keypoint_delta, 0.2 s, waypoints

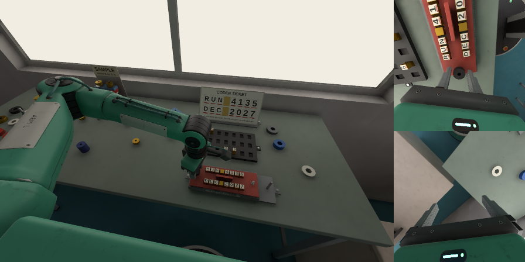R 602 333 197, 0 100 -1, -70 1 71, 110. L -3 508 290, -1 100 1, -50 0 -86, 38. Base. Camera 563, 0 72 70, 100 0 0

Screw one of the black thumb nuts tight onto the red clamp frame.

R500500500 L499500500509500512495500488 B500500500
